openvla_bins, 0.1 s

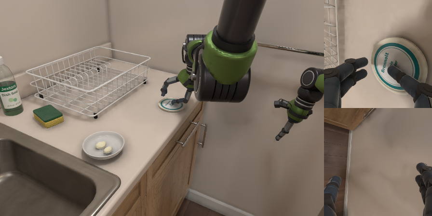R 479 49 943, -6 35 94, 23 -91 35, 126, tips 0 -75 146, 12 74 147, -12 74 147. L 32 -45 929, -61 54 58, 70 70 9, 34, tips 0 25 145, 12 -26 146, -12 -26 146. Camera 623, 5 -86 -51

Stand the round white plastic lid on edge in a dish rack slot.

128 128 128 128 128 128 255 128 128 128 128 128 128 128 128 128 134 130 126 128 128 128 80 128 129 128 128 128 128 128 128 128
